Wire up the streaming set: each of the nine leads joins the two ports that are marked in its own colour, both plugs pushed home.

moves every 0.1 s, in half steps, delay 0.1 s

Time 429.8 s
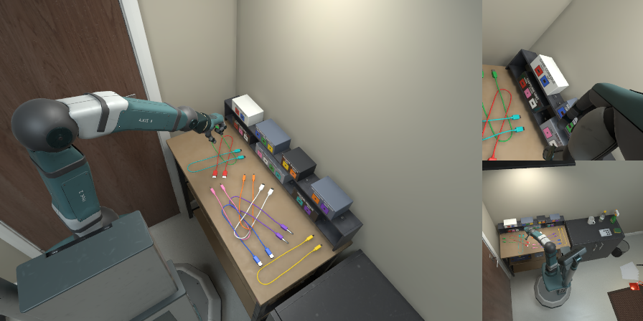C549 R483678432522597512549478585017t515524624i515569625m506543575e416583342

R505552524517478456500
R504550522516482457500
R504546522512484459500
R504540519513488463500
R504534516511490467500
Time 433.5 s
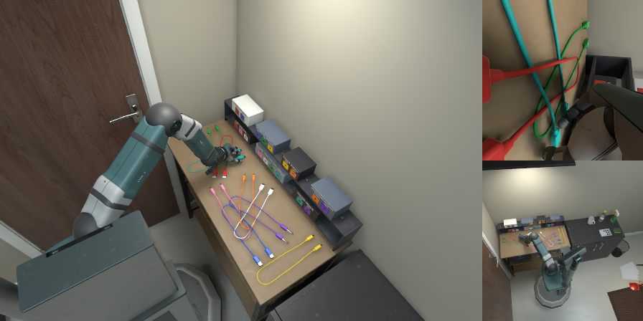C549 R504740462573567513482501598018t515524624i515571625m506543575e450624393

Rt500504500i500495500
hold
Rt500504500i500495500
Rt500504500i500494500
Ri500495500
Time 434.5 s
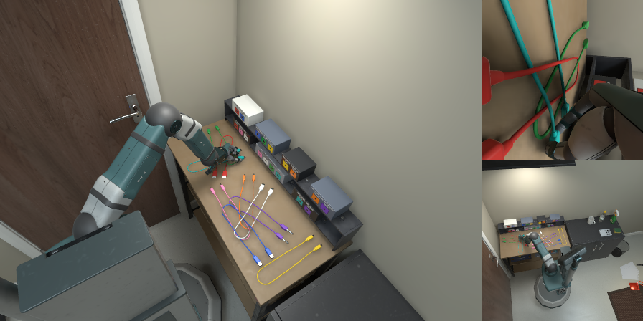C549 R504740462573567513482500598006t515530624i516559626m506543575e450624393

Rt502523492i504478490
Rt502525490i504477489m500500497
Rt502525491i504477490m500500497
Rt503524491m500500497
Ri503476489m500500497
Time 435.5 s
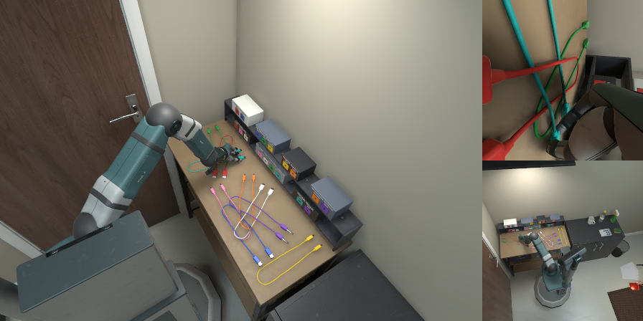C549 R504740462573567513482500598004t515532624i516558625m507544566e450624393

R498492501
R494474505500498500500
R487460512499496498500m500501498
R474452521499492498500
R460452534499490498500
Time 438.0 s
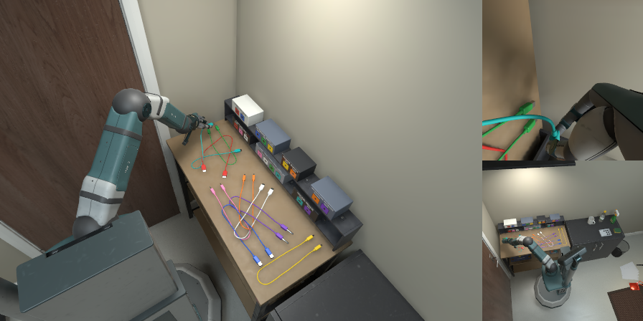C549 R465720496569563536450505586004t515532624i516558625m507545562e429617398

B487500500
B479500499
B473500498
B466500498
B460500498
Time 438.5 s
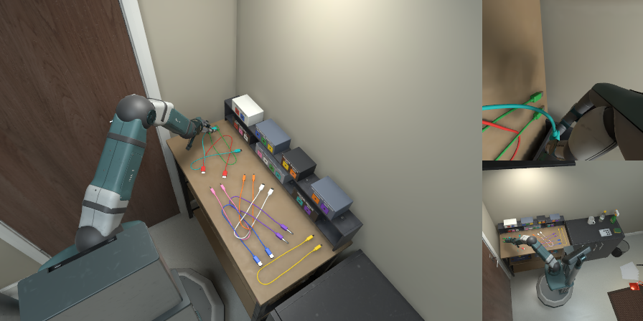C549 R472720486569563536450505587004t515532624i516558625m507545562e435617387

B454500498
B448500497
B443500497
B440500496
B436500496
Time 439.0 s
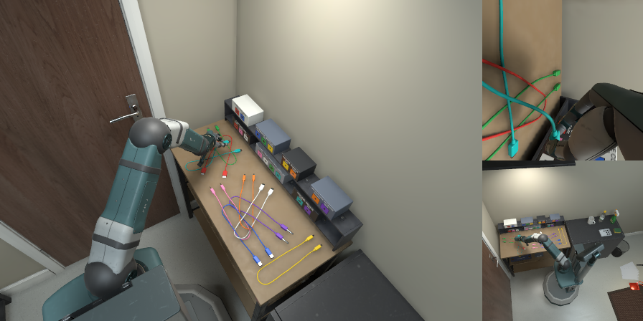C549 R489720461569563535451505587004t515532624i516558625m507545562e452617363

B432500496
R500498500 B430500496
B429500496
Rt504525490i504477490 B428500496
B428500496
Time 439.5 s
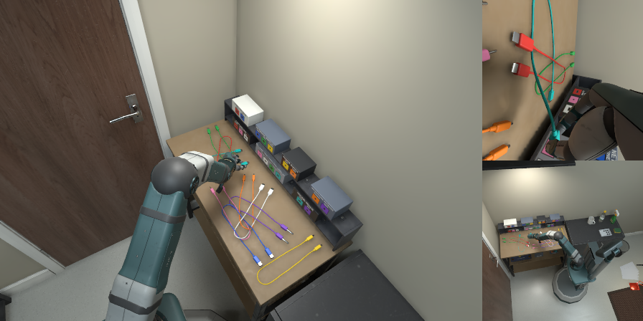C549 R512720428570563535452505588004t516532624i516558625m507545562e473617330

B428500496
Rt503523491i503475489 B430500496
B432501496
B435501496
B438500498
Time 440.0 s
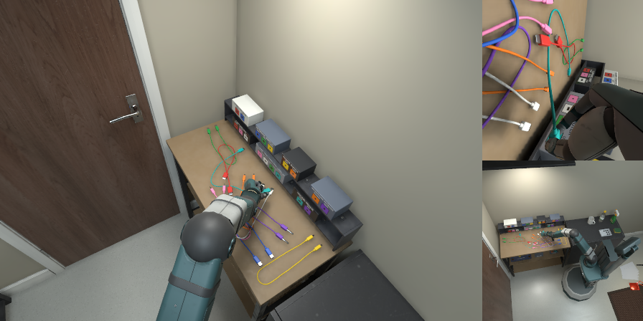C549 R536720391570563533454504589004t518533623i516559626m507545562e493617298

B443500500
B448500498
B453500497
B458500498
B464500498
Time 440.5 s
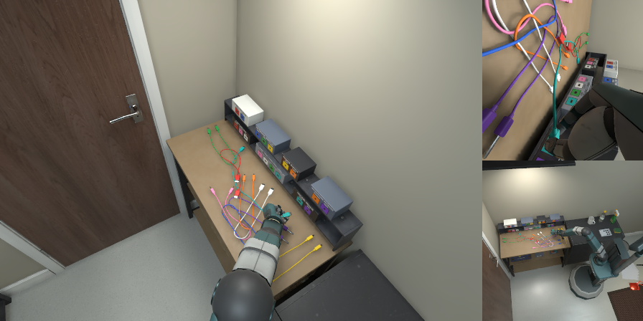C549 R550720368570563533454504589004t518533623i516559626m507545562e508617274

B471500498
Rt500523491 B478500498
B485500499
B492500500
hold
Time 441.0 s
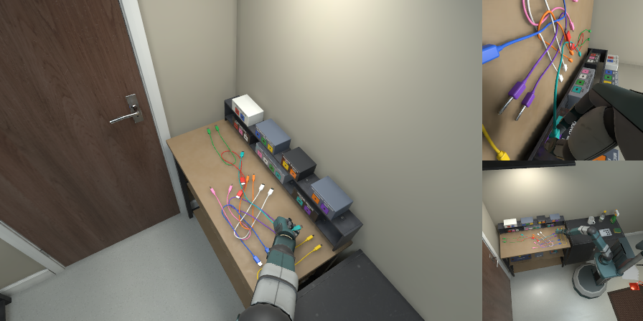C549 R555720360570563533455504589004t518533623i516559626m507545562e514617264

hold
hold
hold
R485504523502496499500
R470510549502492496500
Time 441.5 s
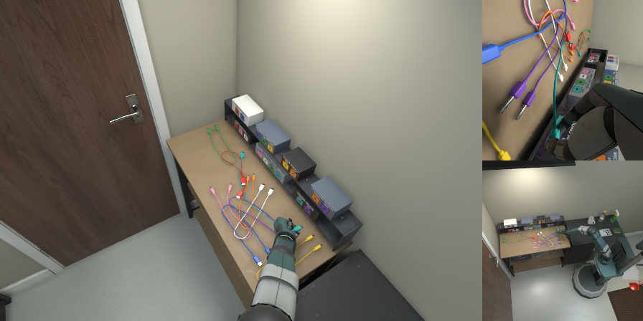C549 R554720362570563534454504589004t517533623i516559626m507545562e513618265

R468516569503490495500t500522491i505475488
R472518577505490493500
R485520577506492495500
R499520572505496496500
R514518558503498497500
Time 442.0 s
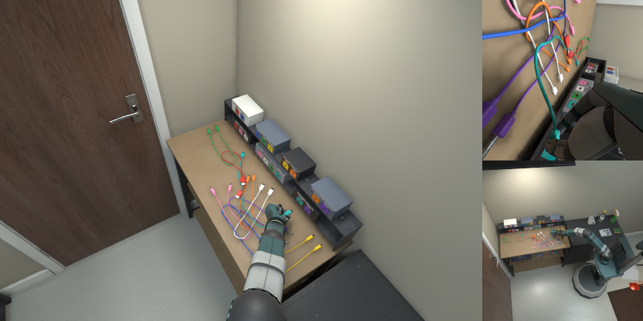C549 R550725382570558541447503585004t516532623i516558625m507545562e512632274

R522514544503500497500
R525510531502502499500
R523508522
R513504513
hold
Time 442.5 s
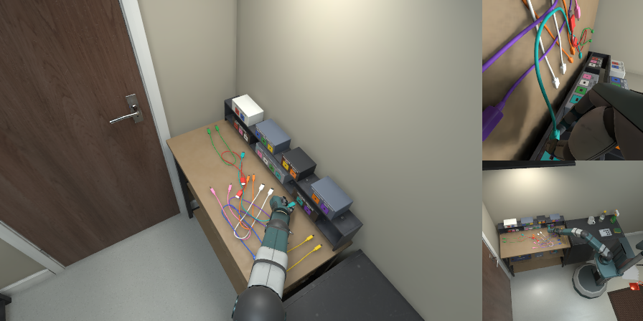C549 R555728390571557541448503586004t516532623i516558625m507545562e514641277

R499500498
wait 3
R502500499
hold
R502500499500500500500
hold
hold
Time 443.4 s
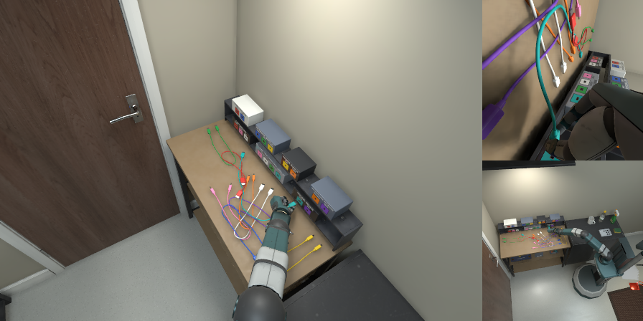C549 R555728390571557541448503586004t516532623i516558625m507545562e514641277

hold
R504500502504502502500
R508500504507506505500
R509500505508506507500
R508498507508506507500t500523491
R508498507
R508498504
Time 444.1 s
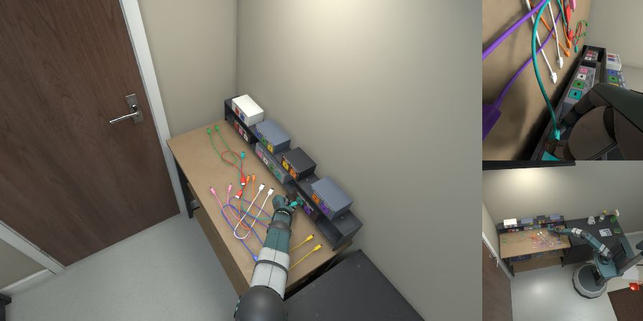C549 R557728391570558541452496588004t515532623i516558625m507545562e515643278

R508500504
R507500505
R505498503
R507496505
R509498505502502499500
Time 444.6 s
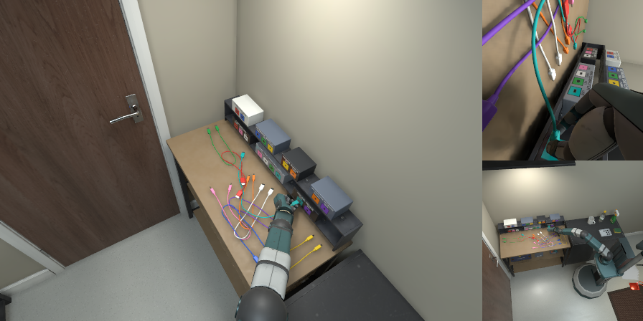C549 R559728392570558541452496588004t515532623i516557625m507545562e516644278

R509500505
hold
R500500500500500500500
hold
hold
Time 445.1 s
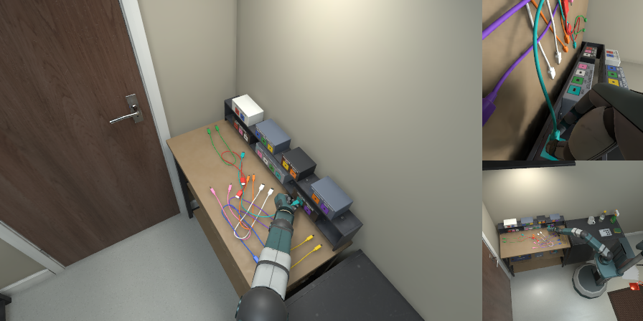C549 R559728392571558541453496588004t515532623i516557625m507545562e516644278

hold
hold
hold
R504500502t503526490i505475488
Rt503527489i505474487
R506500501t503528489
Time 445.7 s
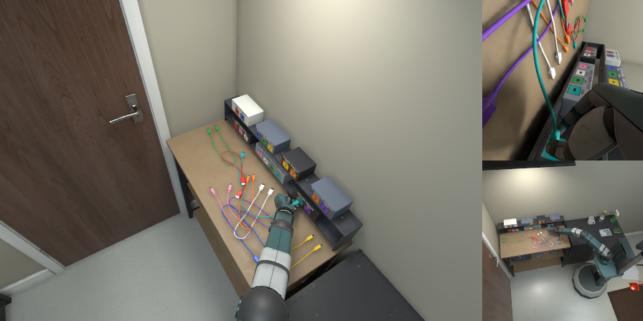C549 R559728392571558541453496588004t515532623i516557625m507545562e516644278

R508500501
hold
R508500501
R510500502
hold
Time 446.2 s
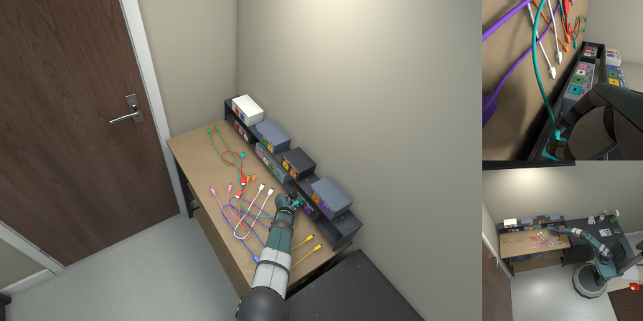C549 R559728392571558541453496588004t515532624i517557625m507545562e516644278

R511500504500502500500
hold
R511500504
R511500504
R514500504
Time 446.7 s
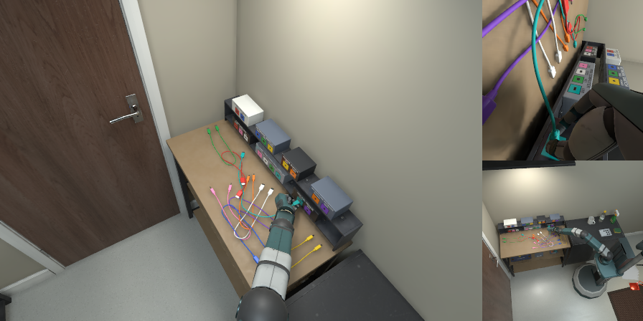C549 R560728392571558540453496588004t515532624i517557625m507545562e516645278

hold
R514500504
R515500506
Rt503528489
R515500506
hold
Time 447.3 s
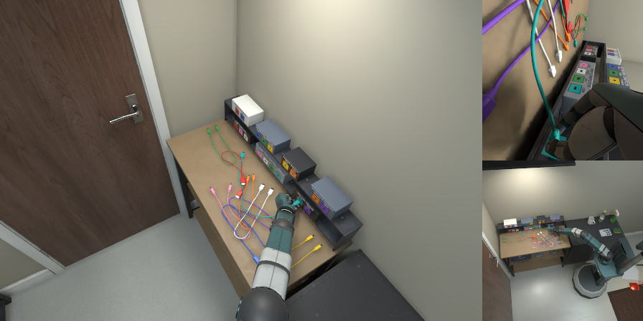C549 R560728392571558540453496588004t516532624i517557625m507545562e516645278

hold
Rt503532486i506469483
R515500506t503536483i506465480
R516500507503502500500t504537482i507465479
R518498506
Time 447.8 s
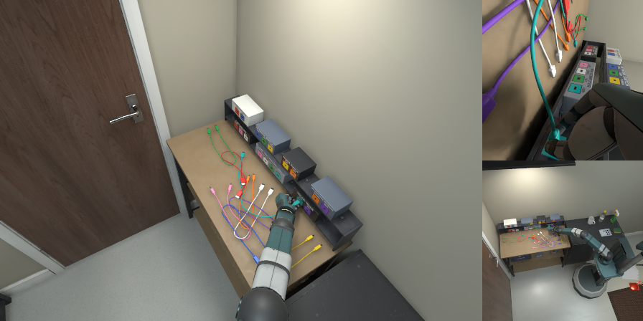C549 R560728392571558540453496588004t517532624i517557625m507545562e516646278

R519498508i507465479
R519500508
hold
R517502505
hold
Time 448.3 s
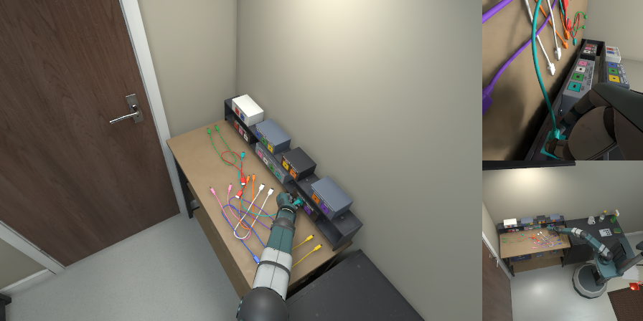C549 R561728393571558540454495589004t517532624i516557625m507545562e516646278

R519502505
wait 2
R511502501
R505502496t502529488i505472486
R505502496t501510497i502490496
R506500498t501499500i500501500
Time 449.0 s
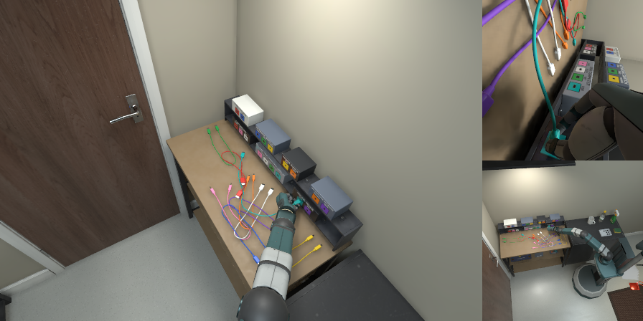C549 R561728393571558540454495588004t516532623i516558625m507545562e516645278

R506500498t501496500i500502500
R502498499t500494500i499503499
R495492497500500500500t499492500i499507499m500499505
R487484493500498500500t499495501i499508500m500499504
R476472486t499498501i499506500m500499509
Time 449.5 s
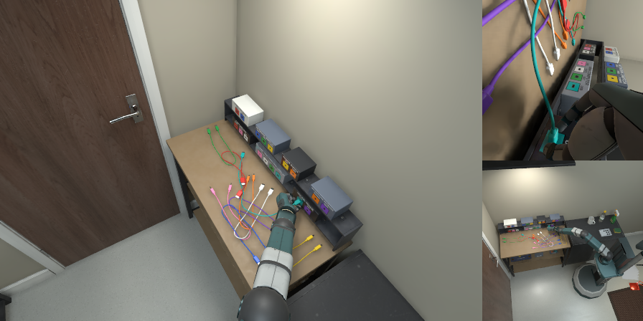C549 R560726392571558541453495588015t516525624i516567625m507544566e516643277

R470462478500498500500t499499501
R471458461499500506500m499500506
R480456444501506514500
R501456422504516525500m500500502
R522460403505526532500
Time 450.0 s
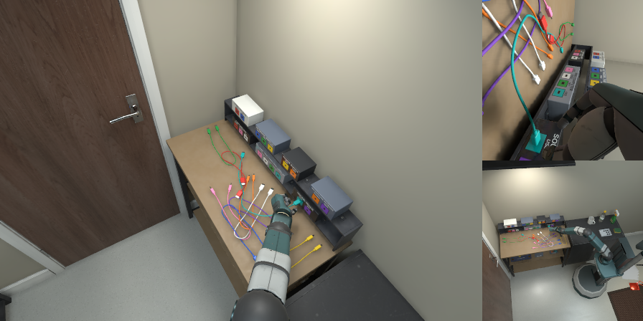C549 R555714376565566537461487591018t516524625i515570625m506543573e513624270

R538462390507532538500
R549466386507538541500
R558470384508540542500
R561474384510542541500
R565476383513546541500
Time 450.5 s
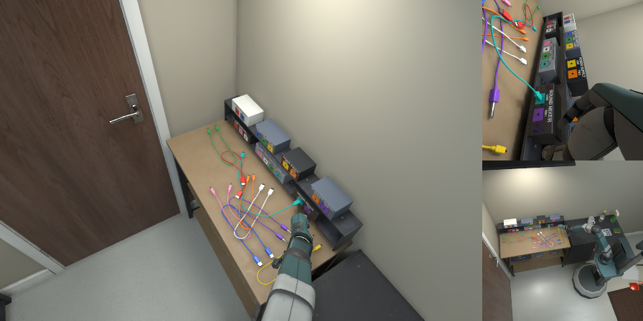C549 R565707349550583525498472596018t516524625i515570625m507543574e516606252

R568478384514548540500
R568480384516550539500
R570484382516550539500
R573486383517552537500
R573488383520554535500
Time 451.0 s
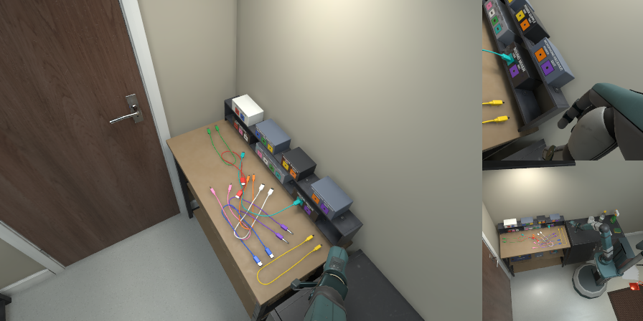C549 R582702318527594521550467580018t516524625i515570625m507543574e519596236

R573490383522556534500
R571492384522556534500
R572494386522556531500
R572496386525556528500
R571500387526556526500
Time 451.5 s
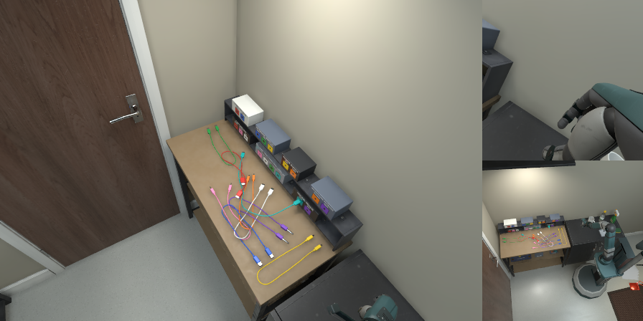C549 R599700289512594533590476536018t516524625i515570625m507543574e522592224

R571502387526556526500
R567508395526552523500
R560512403523548520500
R555518415521544517500
R548522426518538513500
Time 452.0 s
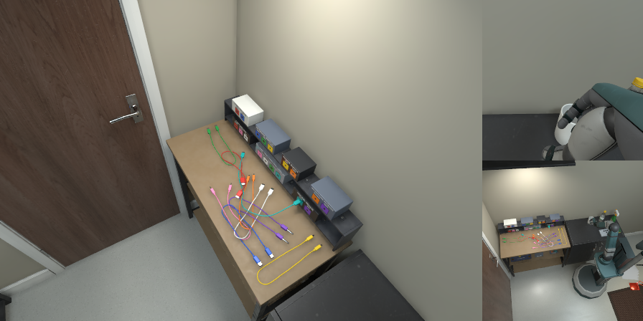C549 R616703263513586549599494484018t516524625i515570625m507543574e527593217

R539532443515528509500
R528536462509520505500
R517526479505510503500
hold
hold
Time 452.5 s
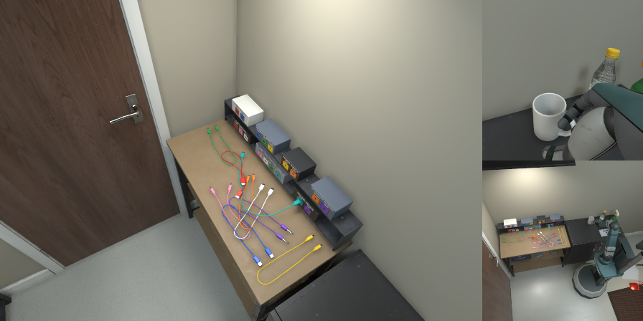C549 R621709257516583553596500472018t516524625i515570625m507543574e534597216

hold
hold
B503500500
B507500501
B512500501
B518500501
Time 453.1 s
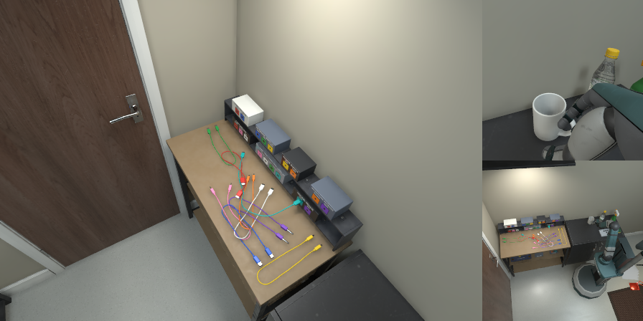C549 R619709259516583553596500472018t516524625i515570625m507543574e533597218

B523500500
B528500500
B533500501
B538500501
B541500501
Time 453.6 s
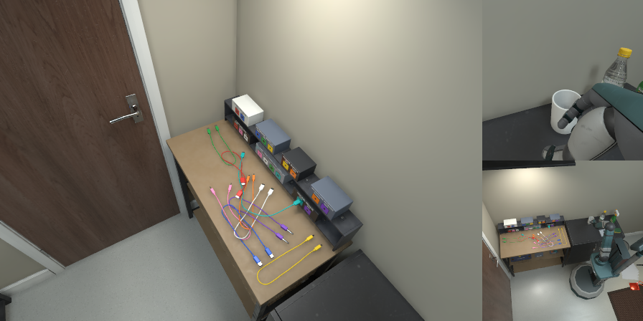C549 R612709272516583553596500472018t516524625i515570625m507543574e525597232

B546500501
B550500501
B554500501
B557500501
B561500501
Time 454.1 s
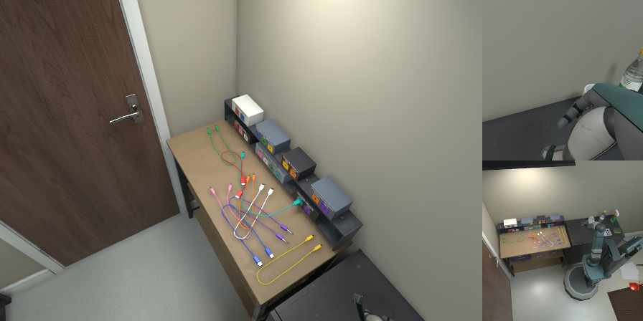C549 R599709295515583553596500473018t516524625i515570625m507543574e511597257

B564500501
B566500501
B568500501
B570500502
B572500502
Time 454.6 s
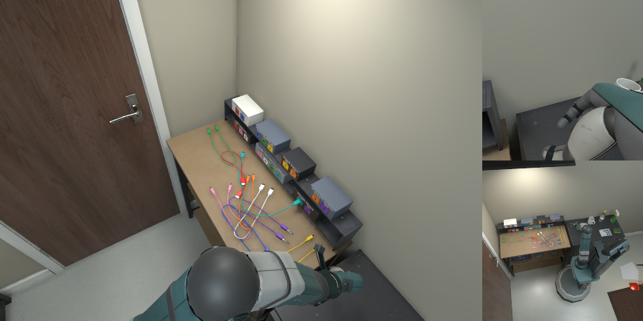C549 R580709327515583553596500473018t516524625i515570625m507543574e492597288

B573500502
B574500501
B574500501
B574500501
B574500502
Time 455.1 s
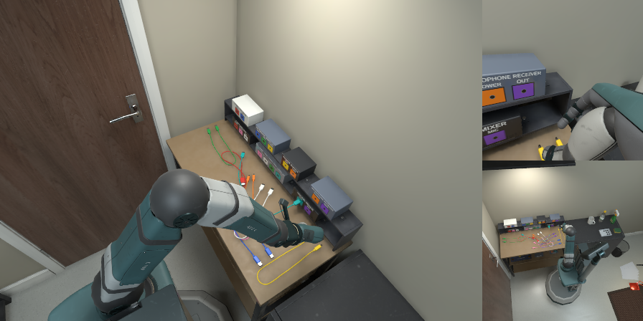C549 R560709362515583553596500473018t516524625i515570625m507543574e472597323

B574500502
B573500501
B572500501
B570500501
B567500501
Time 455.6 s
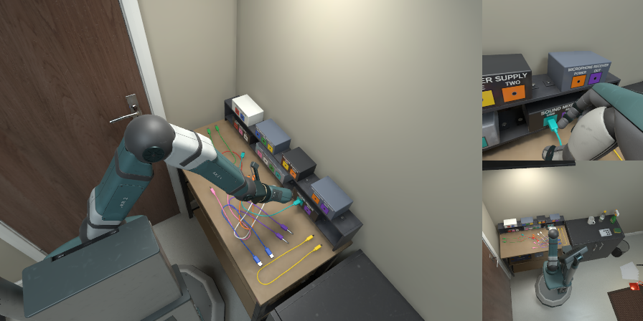C549 R537709400515583553597500474018t516524625i515570625m507543574e451597357

B565500501
B562500502
B559500502
B556500501
B552500501
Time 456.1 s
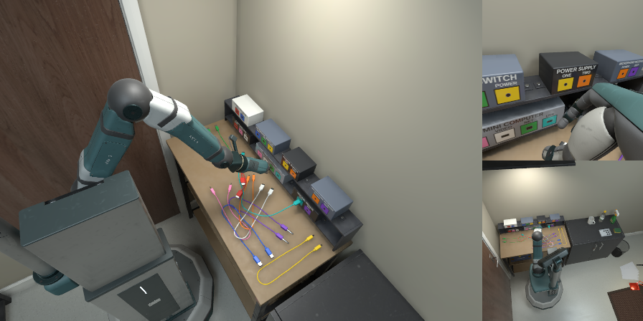C549 R520709429514583553597500474018t516524625i515570625m507543574e434597386

B548500501
B545500501
B540500500
B536500500
B531500501
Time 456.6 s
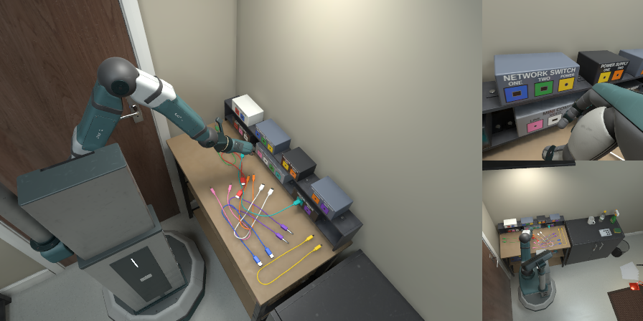C549 R508709448514583553597500475018t516524625i515570625m507543574e422597406

B526500501
B520500500
B515500500
B510500500
B506500500
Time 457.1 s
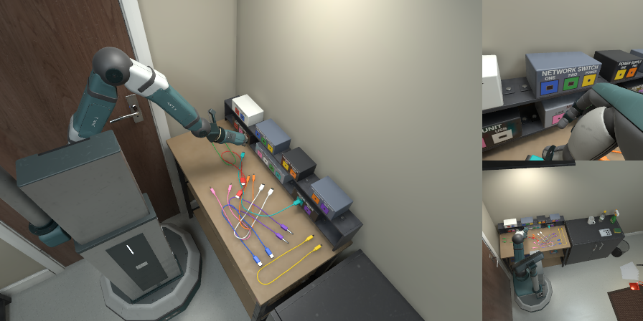C549 R502709458514583553597500475018t516524625i515570625m507543574e416597415

hold
hold
R502502499500500500500
R505518494498500501500
R510536487496500501500
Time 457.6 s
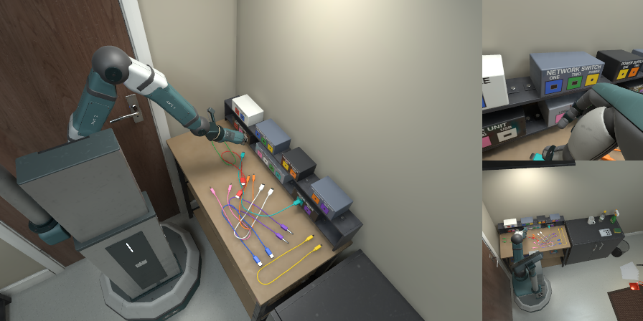C549 R502709459514583553597500475018t516524625i515570625m507543574e417597416

R516548491496500501500
R519550498497500502500
R515544504
R510536503
R506520501499498498500
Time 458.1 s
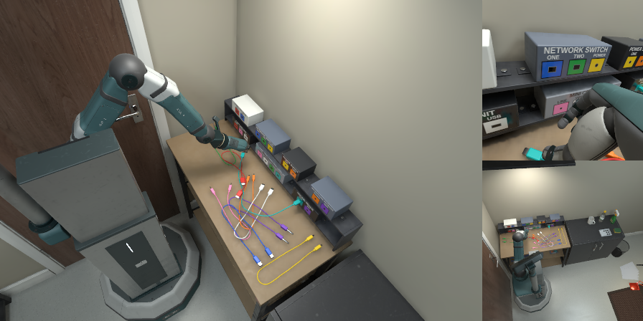C549 R506721458513585551597500475018t516524625i515570625m507543574e426605419

R502506499
R499500498500500500500
hold
R501504504
R503520518498496507500
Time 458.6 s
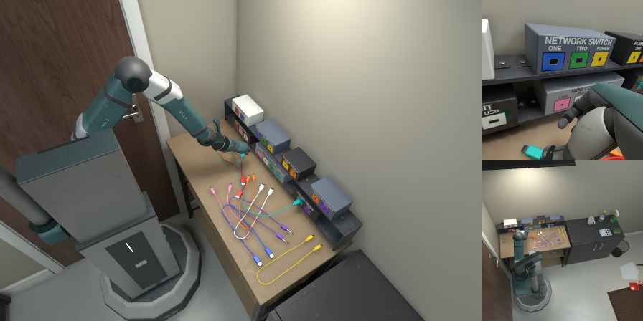C549 R506723458513585551597500475018t516524625i515570625m507543574e427606419

R509538531496494511500
R511546534494494512500
R507548530496496511500
R503542520498498507500
R503534510498498504500
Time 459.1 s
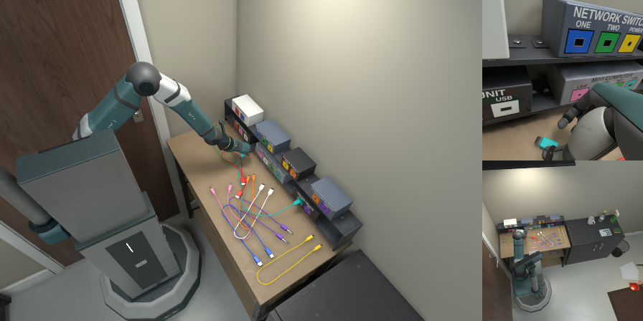C549 R507734465503588548598508479018t516524625i515570625m507543574e433614425

R501524504
R500516500
R500508500
hold
R502500499
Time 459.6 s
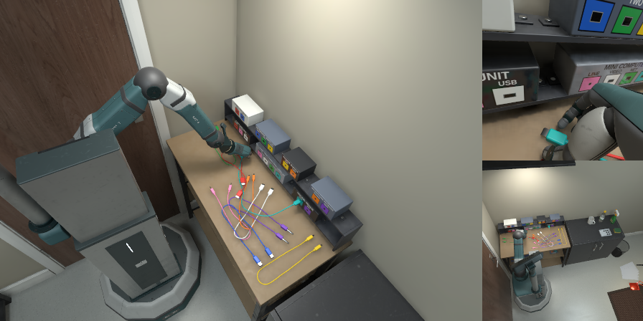C549 R508739466501588547598509480018t516524625i515570625m507543574e435617426

Rt500506500i500497501
hold
Rt499506500i500496500
Rt499505500i500493500
Rt499505500
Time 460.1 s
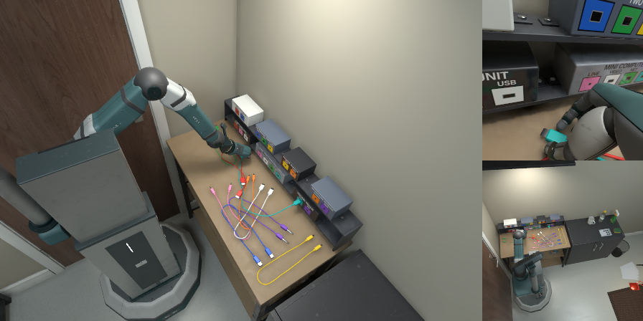C549 R508739466502588547598509480009t515531625i515565626m507543574e435617426

Rt500505500i500494500
Rt500505500i501493500
Rt501504499i501495499
Rt501508497i502490497m500500498
R498500501t501514495i502486495m500500497
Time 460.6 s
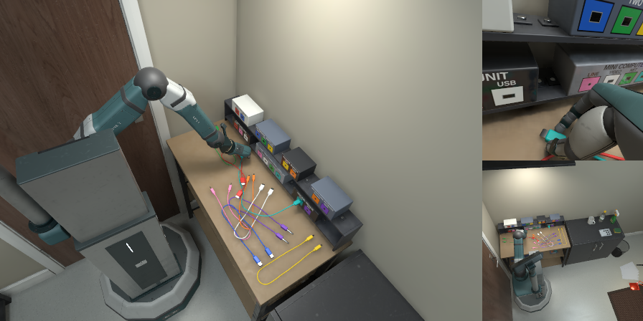C549 R508739466502588547598509480004t515533625i516560626m507543573e435617426

R498500501i502487495m500500497
Rt501516495i502486495m500500497
Rt502513496i502488496m500500497
Rt501509498i501492498m500500497
Rt502508498i501494498m500500497
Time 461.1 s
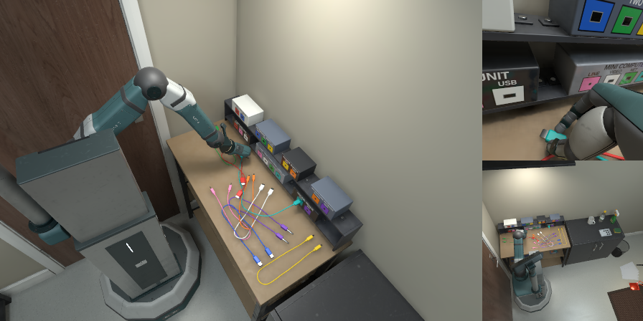C549 R508739466502588547598509480004t515533625i515560626m507543568e435617426

Ri501493498m500500497
hold
R498500501t501508498m500501498
hold
hold
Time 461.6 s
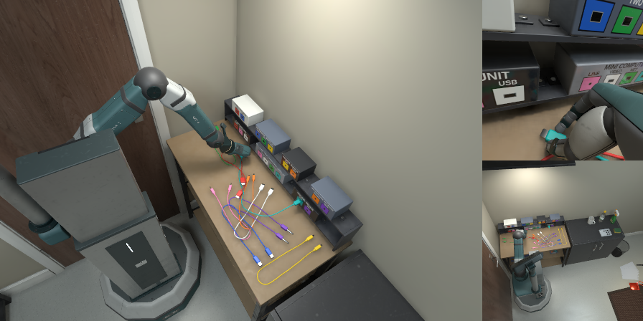C549 R507739466501588547598509480004t515533625i515561626m507544565e435617426

hold
R500504500t501507498i501494498
R502506499t501506499m500500501
Ri501494499m500499502
hold
hold
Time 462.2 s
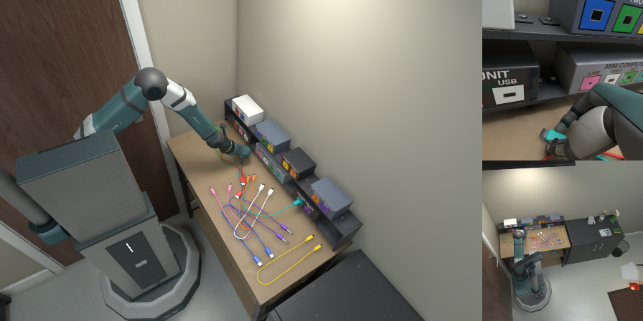C549 R508739466502588547598509480004t515533625i516560626m507544567e436617426

R502504499
R499502498t501510497i501492497m500500501
R492486499496494501500t501517494i502485494
R482470496488488501500t502526490i504476490m500501499
R466464495480476500500t503527489i505474489m500501498
R454466495473464501500t502520492i503483493m500500497
R446472495467456500500i503483492m500500497
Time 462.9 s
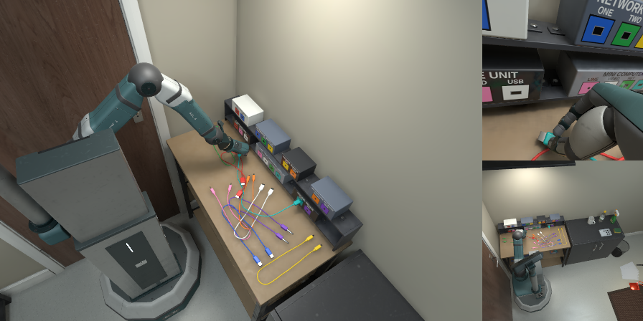C549 R501733464494594534600507496000t515537624i517553624m507544566e429610424

R444480495466452501500t503523490i503482491
R444486495466450501500t504524490i504481491m500501498
R446488495466448501500
R449490496468446501500t504520491i502484492
R449494496468446501500
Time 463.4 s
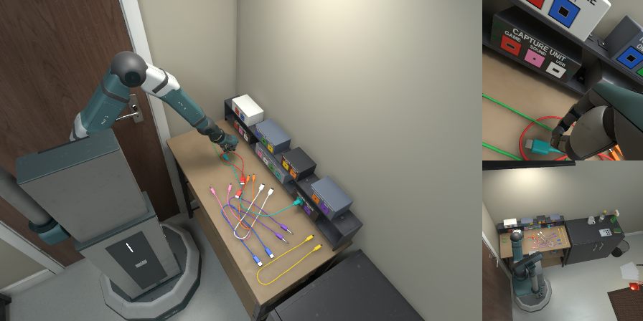C549 R487729461487599502593511536000t513542623i517550623m507545563e421602423

R462496499476456501500t502500502i499504503m499499511
R481498502488478501500t502501502
R496500501i499501502
R500500500498500501500t502504499i500497499m500500503
Rt503514495i503486495m500500499
